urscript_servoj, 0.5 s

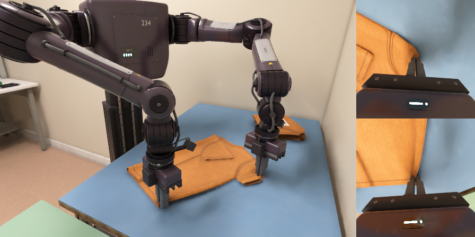R joints 90 23 -118 89 -62 0 61, 483 -105 15, 1 0 -100, 100 7 1, 5. L joints 88 35 -115 78 -63 3 50, 536 223 15, 0 0 -100, 100 9 0, 2. Torso joints 742. Base. Camera 887 -313 431, -78 50 -37, 54 84 0
servoj([1.5712, 0.4048, -2.0568, 1.5460, -1.0776, 0.0050, 1.0696]) # right
rq_move(244) # right
servoj([1.5379, 0.6052, -2.0135, 1.3686, -1.1058, 0.0567, 0.8716]) # left
rq_move(249) # left
set_torso([0.742])
set_base([0.000, 0.000, 0.0000])

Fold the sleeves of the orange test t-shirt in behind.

servoj([1.5821, 0.4186, -2.0506, 1.5730, -1.0823, -0.0061, 1.0791]) # right
rq_move(240) # right
servoj([1.5628, 0.6251, -2.0017, 1.4061, -1.1349, 0.0576, 0.8838]) # left
rq_move(252) # left
set_base([0.000, 0.000, -0.0002])
